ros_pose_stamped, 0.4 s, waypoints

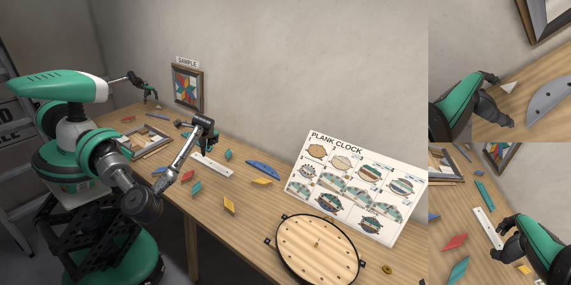R 394 -425 181, -1 0 -100, 87 49 -1, 40, tips 15 19 124, 24 74 126, 6 74 125, -10 41 66, -21 39 60. L 678 348 89, 0 0 -100, -100 -9 0, 94, tips 16 7 124, 24 -100 126, 6 -104 126, -10 -40 66, -22 -39 59. Base. Camera -193 -948 764, 64 52 -57, 64 -77 2
right_pose: {position: {x: 0.3942, y: -0.4252, z: 0.1808}, orientation: {x: -0.505, y: -0.863, z: 0.001, w: 0.005}}
right_gripper: {position: 0.0398}
right_thumb: {thumb_x: 0.0154, thumb_y: 0.0194, thumb_z: 0.1245}
right_index: {index_x: 0.0240, index_y: 0.0743, index_z: 0.1256}
right_middle: {middle_x: 0.0059, middle_y: 0.0741, middle_z: 0.1252}
right_ring: {ring_x: -0.0101, ring_y: 0.0407, ring_z: 0.0660}
right_little: {little_x: -0.0213, little_y: 0.0387, little_z: 0.0596}
left_pose: {position: {x: 0.6785, y: 0.3481, z: 0.0894}, orientation: {x: 0.737, y: -0.676, z: 0.003, w: 0.000}}
left_gripper: {position: 0.0941}
left_thumb: {thumb_x: 0.0155, thumb_y: 0.0074, thumb_z: 0.1242}
left_index: {index_x: 0.0240, index_y: -0.0997, index_z: 0.1257}
left_middle: {middle_x: 0.0060, middle_y: -0.1036, middle_z: 0.1255}
left_ring: {ring_x: -0.0098, ring_y: -0.0403, ring_z: 0.0656}
left_little: {little_x: -0.0217, little_y: -0.0395, little_z: 0.0592}
base: {forward: 0.0000, left: 0.0000, turn_left: 0.000}

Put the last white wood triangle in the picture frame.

right_pose: {position: {x: 0.3941, y: -0.4254, z: 0.1808}, orientation: {x: -0.505, y: -0.863, z: 0.001, w: 0.005}}
right_gripper: {position: 0.0392}
right_thumb: {thumb_x: 0.0155, thumb_y: 0.0193, thumb_z: 0.1245}
right_index: {index_x: 0.0240, index_y: 0.0737, index_z: 0.1256}
right_middle: {middle_x: 0.0059, middle_y: 0.0740, middle_z: 0.1252}
right_little: {little_x: -0.0210, little_y: 0.0388, little_z: 0.0597}
left_pose: {position: {x: 0.7063, y: 0.3526, z: 0.0671}, orientation: {x: 0.879, y: -0.477, z: 0.003, w: 0.001}}
left_gripper: {position: 0.0661}
left_thumb: {thumb_x: 0.0154, thumb_y: -0.0065, thumb_z: 0.1245}
left_index: {index_x: 0.0239, index_y: -0.0885, index_z: 0.1256}
left_middle: {middle_x: 0.0060, middle_y: -0.0855, middle_z: 0.1254}
left_ring: {ring_x: -0.0098, ring_y: -0.0401, ring_z: 0.0662}
left_little: {little_x: -0.0215, little_y: -0.0394, little_z: 0.0598}
